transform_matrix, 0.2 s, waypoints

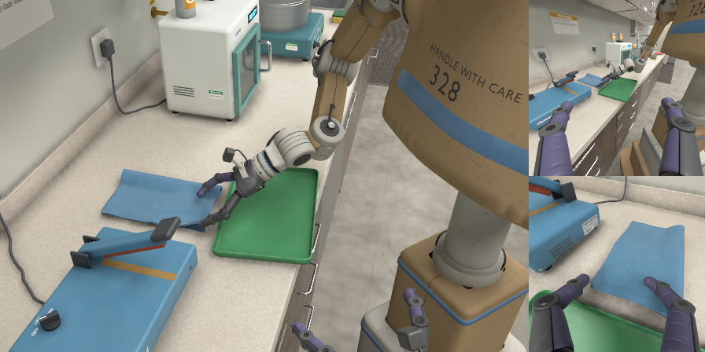R 374 -387 35, 77 -29 -57, -35 -94 0, 80, tips 0 -49 146, 0 48 146. L 377 115 241, -23 -95 -20, -97 22 7, 126, tips 0 75 146, 0 -74 147. Camera 671 411 765, -39 -69 -61, -87 49 0
right matrix: 0.539 -0.348 0.767 0.374 -0.197 -0.937 -0.287 -0.387 0.819 0.004 -0.574 0.035; gripper: 0.080; thumb: 0.000 -0.049 0.146; index: 0.000 0.048 0.146
left matrix: 0.019 -0.974 -0.228 0.377 -0.209 0.219 -0.953 0.115 0.978 0.066 -0.200 0.241; gripper: 0.126; thumb: 0.000 0.075 0.146; index: 0.000 -0.074 0.147

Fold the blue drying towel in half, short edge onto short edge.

right matrix: 0.533 -0.380 0.756 0.377 -0.216 -0.925 -0.313 -0.393 0.819 0.004 -0.574 0.065
left matrix: 0.018 -0.974 -0.227 0.377 -0.209 0.219 -0.953 0.116 0.978 0.065 -0.200 0.241
